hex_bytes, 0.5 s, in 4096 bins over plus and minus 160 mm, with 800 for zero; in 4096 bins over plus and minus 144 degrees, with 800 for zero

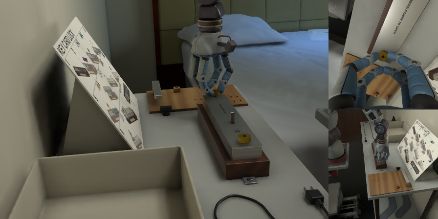R 104 324 985, 0 100 0, -84 0 -54, 16, tips 18 -16 145, 18 16 145, -18 5 141, -18 -4 141. Camera 1205, -2 36 93, 100 5 0

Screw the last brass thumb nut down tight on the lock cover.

86B73B8038007FDB6AFE08047E782080081482780081B8298007EC823
